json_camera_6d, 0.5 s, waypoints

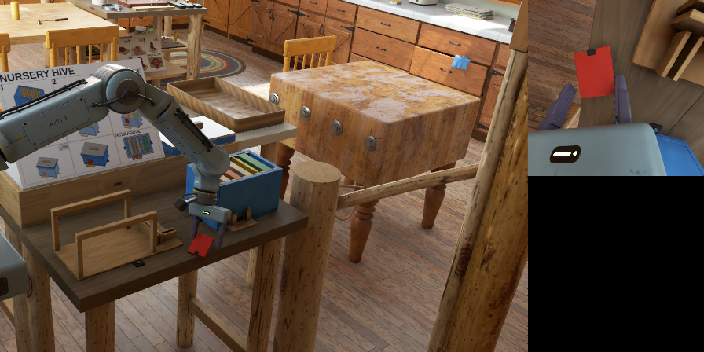R -178 155 1545, -22 97 10, -93 -24 28, 62. Base. Camera 852, 10 -90 -43
{"arm": {"position": [-0.178, 0.155, 1.545], "rotation": [-0.296, 0.032, -0.955, -0.931, -0.236, 0.280], "gripper": 0.062}, "base": [0.000, 0.000, 0.000]}

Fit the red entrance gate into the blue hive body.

{"arm": {"position": [-0.179, 0.155, 1.545], "rotation": [-0.293, 0.032, -0.956, -0.932, -0.235, 0.278], "gripper": 0.040}, "base": [0.000, 0.000, 0.000]}
